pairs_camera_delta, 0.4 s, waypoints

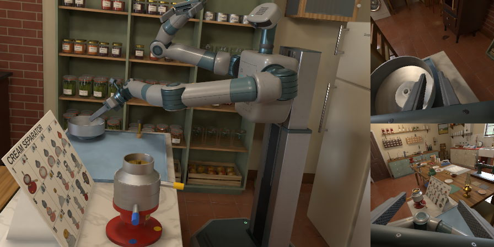R -38 -455 1550, -38 52 -76, -88 5 48, 128. L -447 -29 1784, -78 53 32, 21 -25 94, 30. Base. Camera 601, 9 -96 -28

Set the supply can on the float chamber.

R: position x=+0 y=+0 z=+0 rotation rx=+0.0 ry=+0.0 rz=+0.1 | L: position x=+0 y=+0 z=+1 grip=-30 | base forward=+0 left=+0 turn_left=+0.0
